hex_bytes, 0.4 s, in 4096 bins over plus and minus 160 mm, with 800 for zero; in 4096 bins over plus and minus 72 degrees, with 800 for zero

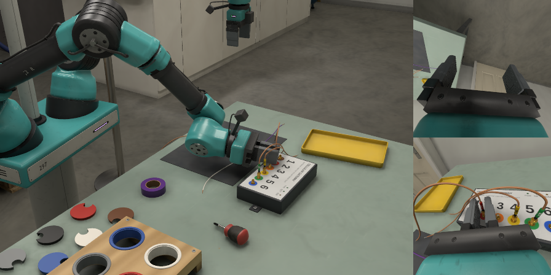R 159 622 1071, 95 12 -28, -28 0 -96, 13. L 100 482 1624, 0 100 0, 43 0 90, 94. Camera 684, -1 47 88, 100 2 0

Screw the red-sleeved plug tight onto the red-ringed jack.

8038007FE87C7FA7F4FF8802801800800800800000
